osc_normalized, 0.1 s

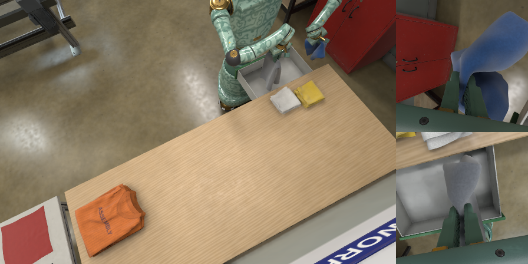R 389 -28 1027, 1 0 -100, -1 -100 0, 9. L 335 398 889, 1 62 -79, -1 -79 -62, 9. Base. Camera 1032 -762 2189, -36 8 -93, 44 89 -9

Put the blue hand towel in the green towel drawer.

[-0.007, 0.088, -0.021, 0.000, 0.000, 0.000, 0.92, 0.000, 0.000, 0.000, 0.000, 0.000, 0.000, 0.90, 0.000, 0.000, 0.000]
